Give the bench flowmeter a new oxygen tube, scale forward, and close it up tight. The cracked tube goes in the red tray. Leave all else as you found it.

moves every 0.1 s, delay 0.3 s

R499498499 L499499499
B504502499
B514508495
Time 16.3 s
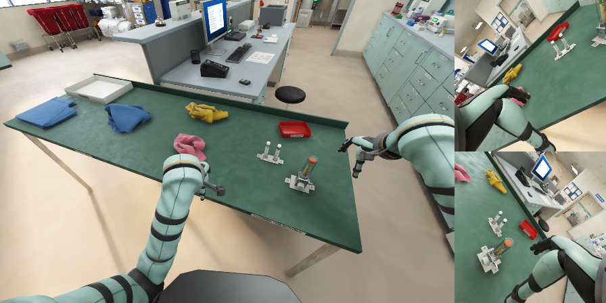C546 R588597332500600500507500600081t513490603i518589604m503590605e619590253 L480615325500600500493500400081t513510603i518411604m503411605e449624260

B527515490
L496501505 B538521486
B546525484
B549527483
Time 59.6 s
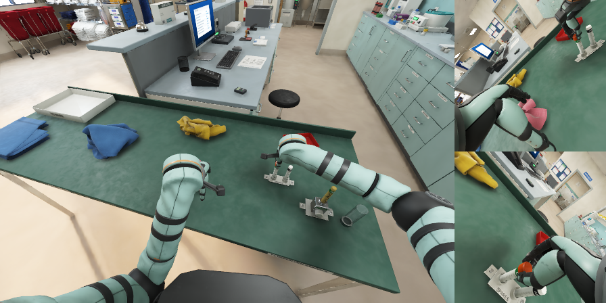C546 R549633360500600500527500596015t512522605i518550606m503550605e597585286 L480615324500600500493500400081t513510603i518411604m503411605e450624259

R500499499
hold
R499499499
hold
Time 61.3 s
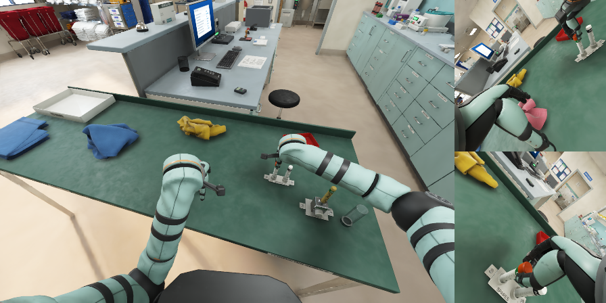C546 R549633360500600500527500596019t514520605i518552606m503551605e597585285 L480615324500600500493500400081t513510603i518411604m503411605e450624259

R518485481505502513500t499499500
R522490479505502516500
R523492477506502517500i500500499
R522492477506502517500
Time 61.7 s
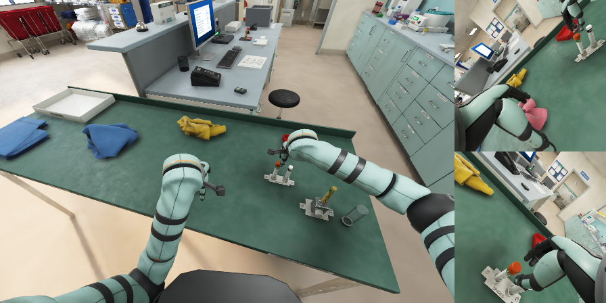C546 R553624356490599504529499596033t513515605i518561606m503560605e608582278 L480615324500600500493500400081t513510603i518411604m503411605e450624259

R521492477506502516500
R521492477506503516500
R521492477506503517500
R521493477506502517500
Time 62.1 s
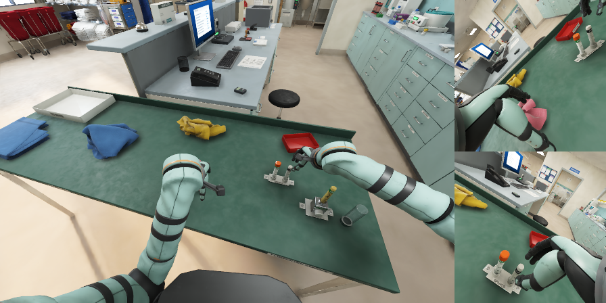C546 R562620347465593514532498595033t513517605i518561605m503562605e621581260 L480615324500600500493500400081t513510603i518411604m503411605e449624259

R522493477506502516500
R521493476506502517500
R520493477506502517500
R520494478506502517500
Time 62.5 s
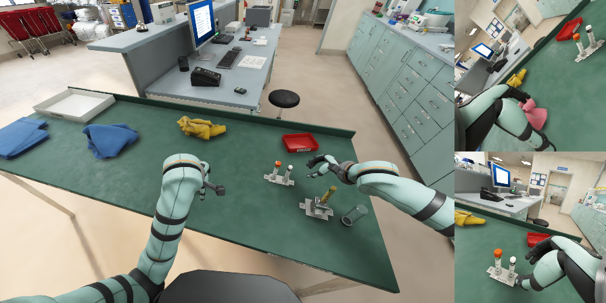C546 R571617338446581523536498593033t513517605i518561605m503562605e628577245 L480615325500600500493500400081t513510603i518411604m503411605e449624260

R519496479506502517500
R516502482505502515500
R510513488503502509500
R505522494t500505500i500497501m500496500
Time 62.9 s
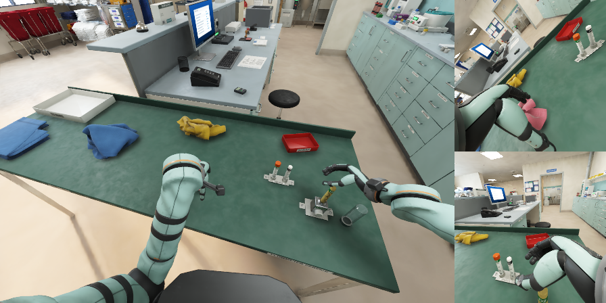C546 R581614327427560532540499592032t513517605i518561605m503562605e632568226 L480615325500600500493500400081t513510603i518411604m503411605e449624260

R501523498t500507500i500496501m500494500
R499518499i500495500
R498509499t500506500i500493500m500494500
Rt500505500i500493500m500494500
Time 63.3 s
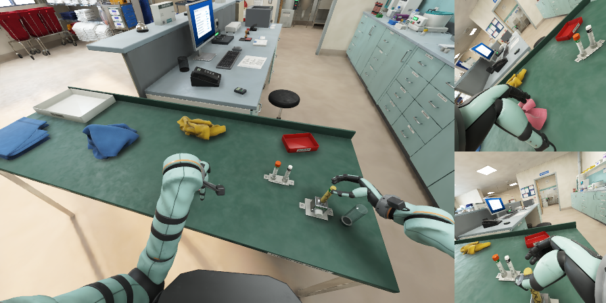C546 R585619323421550536542500591031t513518605i518561605m503561605e632569223 L480615325500600500493500400081t513510603i518411604m503411605e449624260

Rt500506500i500494500m500494500
Rt500506499i500493499m500494499
Rt500501499i500493499m500499499
R499498499t500504499i500497499m500498499
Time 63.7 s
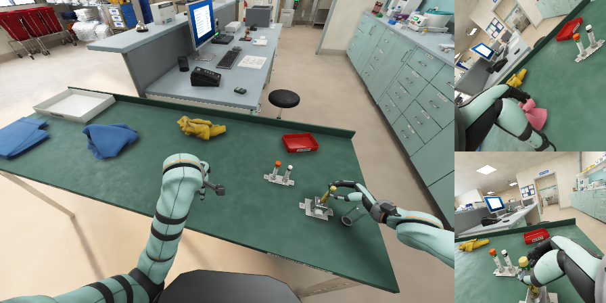C546 R585625323421550536542500591015t513526605i518553606m503553606e631573223 L480615325500600500493500400081t513510603i518411604m503411605e449624260

Rt501510498i499496499m500497499
Rt501515496i499495498m500496499
Ri499493497
Rm501495498
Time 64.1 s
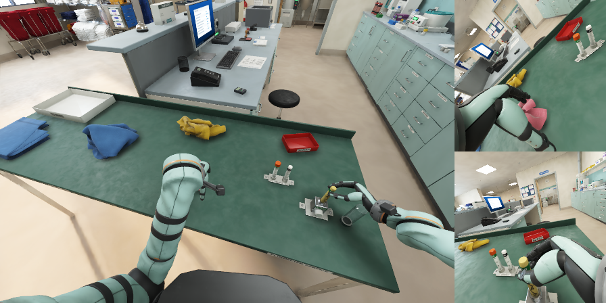C546 R585624323421550536542500591012t513526605i518549606m503551605e631573223 L480615325500600500493500400081t513510603i518411604m503411605e449624260

hold
Rt501509497i500495498m501496498
R499496499
R499487500
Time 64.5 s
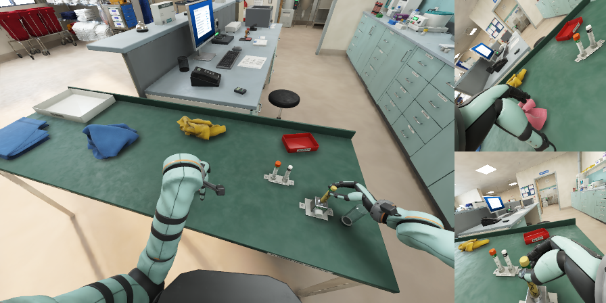C546 R585624323421550536542500591010t513528605i518550605m503551606e631573223 L480615325500600500493500400081t513510603i518411604m503411605e449624260

R498479503501500499500
R498477510501498494500
R498478517500497489500
R498482525500497486500
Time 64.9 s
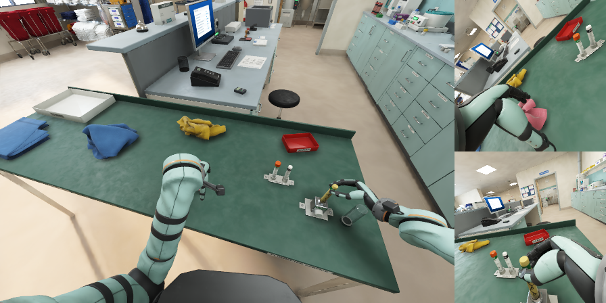C546 R585620324422551536542500591010t513528605i518550605m504551605e631570223 L480615325500600500493500400081t513510603i518411604m503411605e449624260

R498487529501496484500
R498488531501496482500e499488534
R498488531501496482500t500511497i499494499m500496499e497489535
R498488531501496482500t500512496i499494498e495495533
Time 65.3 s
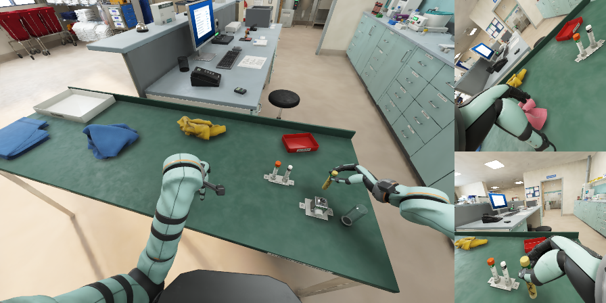C546 R585613334432565532536491593010t513528605i518550605m504551605e632565234 L480615325500600500493500400081t513510603i518411604m503411605e449624260

R497488530500496482500t500513496i499493498
R496488530500496482500m500495498
R497488531501496482500t501512496
R497488531501496482500
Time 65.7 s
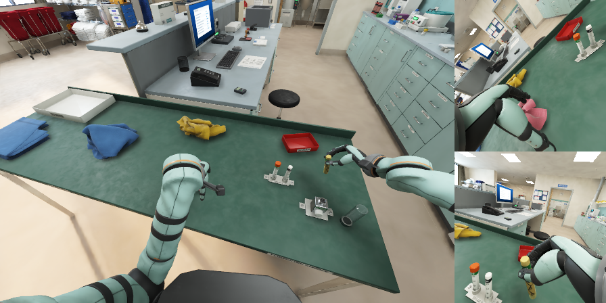C546 R585610348450582529526482595010t513528605i517550605m504551606e630562248 L480615325500600500493500400081t513510603i518411604m503411605e449624260

R497488531501496482500
R497489531501496482500
R496489531501496482500
R496489530501496482500
